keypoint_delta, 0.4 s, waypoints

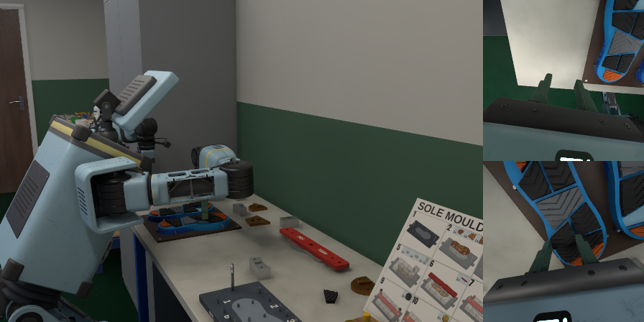R -135 531 1582, -1 100 1, -13 -1 99, 46. L -376 459 1812, 1 100 0, 29 0 -96, 44. Base. Camera 584, 0 21 98, 100 1 0

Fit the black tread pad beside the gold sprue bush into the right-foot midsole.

R500504500500500504501500495 L500500500 B500500500
